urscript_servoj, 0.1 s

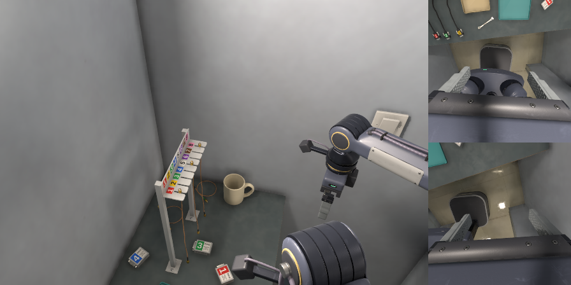R joints 12 6 -11 81 -17 86 -22, 387 -440 1131, 0 0 -100, 0 -100 0, 110. L joints -49 31 0 51 -14 113 45, 376 -29 1281, 0 0 -100, 0 -100 0, 110. Torso joints 515. Camera 393 193 1859, 33 -65 -68, -89 -45 -1
servoj([0.2022, 0.1112, -0.1849, 1.4059, -0.3030, 1.4952, -0.3815]) # right
rq_move(0) # right
servoj([-0.8617, 0.5390, -0.0028, 0.8909, -0.2443, 1.9706, 0.7932]) # left
rq_move(0) # left
set_torso([0.515])

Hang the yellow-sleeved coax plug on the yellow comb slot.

servoj([0.2010, 0.1093, -0.1828, 1.4045, -0.2961, 1.4825, -0.3802]) # right
servoj([-0.8618, 0.5394, -0.0029, 0.8896, -0.2444, 1.9719, 0.7929]) # left
